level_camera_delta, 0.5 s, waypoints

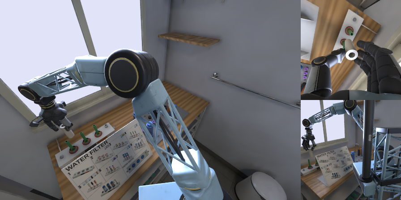R -506 546 412, -12 99 5, -92 -13 37, 33, tips 0 -28 176, 30 25 178, 0 28 178, -30 22 177. Base. Camera 1637, 0 64 77, 100 0 0

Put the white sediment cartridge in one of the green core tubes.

R475507494500498501485t500503499i500500500m500496499r500500500 B500500500
